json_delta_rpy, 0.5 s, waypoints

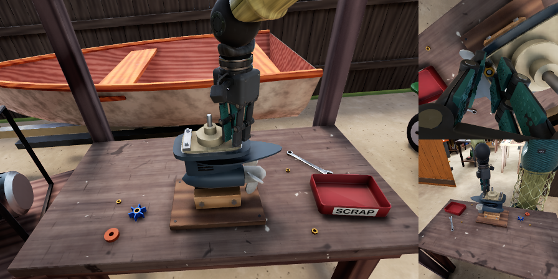R 681 -282 262, 0 0 -100, 60 80 0, 19. Base. Camera 236 -330 553, 80 20 -56, 20 -98 -7

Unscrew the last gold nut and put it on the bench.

{"arm": {"position": {"x": -0.3, "y": -0.5, "z": 2.8}, "rotation": {"roll": 0.0, "pitch": 0.0, "yaw": -60.8}}, "base": {"forward": -0.1, "left": 0.0, "turn_left": 0.0}}
